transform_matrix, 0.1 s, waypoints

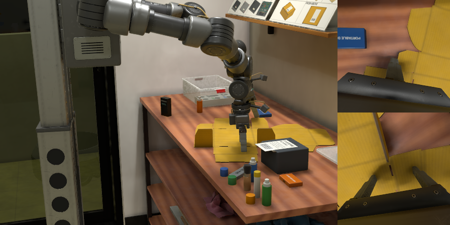R 553 -79 795, 5 -1 -100, -17 -99 0, 99. L 675 208 820, 35 -5 -94, -17 -99 -1, 0. Base. Camera 149 -1831 1406, 8 96 -26, 100 -9 -3
right matrix: 0.984 -0.170 0.049 0.553 -0.170 -0.985 -0.008 -0.079 0.050 0.000 -0.999 0.795; gripper: 0.099
left matrix: 0.923 -0.167 0.346 0.675 -0.159 -0.986 -0.051 0.208 0.350 -0.008 -0.937 0.820; gripper: 0.000
base: 0.000 0.000 0.000

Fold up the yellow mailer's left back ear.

right matrix: 0.984 -0.171 0.053 0.554 -0.170 -0.985 -0.016 -0.079 0.054 0.006 -0.998 0.781; gripper: 0.100
left matrix: 0.928 -0.168 0.334 0.678 -0.158 -0.986 -0.058 0.213 0.339 0.001 -0.941 0.795
